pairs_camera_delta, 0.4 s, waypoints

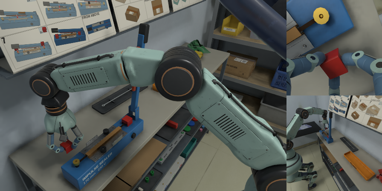R -259 165 721, -2 82 57, -99 -7 7, 29, tips 0 -24 146, 18 10 145, -20 12 146. Base. Camera 1489, 1 -82 -57

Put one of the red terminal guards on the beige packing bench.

position x=-34 y=+22 z=+67 rotation rx=+0.1 ry=-0.8 rz=-0.3 grip=-16 thumb thumb_x=+0 thumb_y=+23 thumb_z=-11 index index_x=-21 index_y=-13 index_z=-12 middle middle_x=+25 middle_y=-19 middle_z=-16 | base forward=+0 left=+0 turn_left=+0.0
